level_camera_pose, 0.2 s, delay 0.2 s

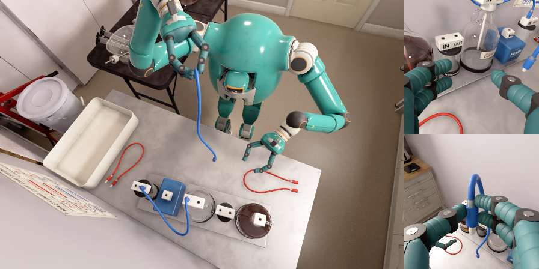R -55 370 345, 34 37 -87, -93 1 -36, 8, tips 0 -13 145, 12 11 146, -12 13 147. L 121 777 222, -72 39 -58, -66 -10 75, 45, tips 0 32 146, 12 -30 147, -12 -31 146. Base. Camera 1006, -9 90 42, 100 10 0
R486593336534537413407501464008t500500500i500500500m500500500 L530694305428539442434490575045t500500500i500500500m500500500 B500500500

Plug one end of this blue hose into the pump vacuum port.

R486592336534537413407501464000t500521490i500485493m500483493 L521701312413517454452493587045
